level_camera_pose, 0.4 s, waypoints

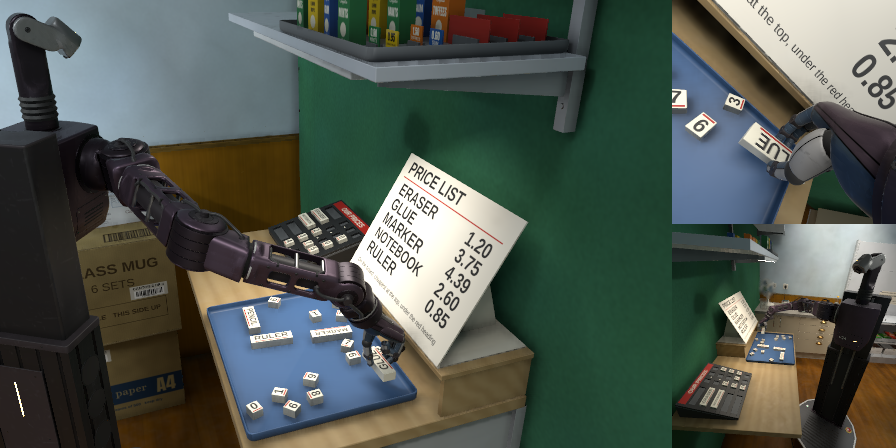R 89 689 928, -10 99 -4, 92 11 39, 22, tips 13 22 104, 20 56 106, 6 57 105, -8 33 50, -18 33 45. Base. Camera 758, 0 40 92, 100 -1 0
R522672482490599496592511539022t500500500i500500500m500500500r500500500l500500500 B500500500

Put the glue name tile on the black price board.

R511662505492599488557515581007t501512497i499493498m500493498r500501497l500501498
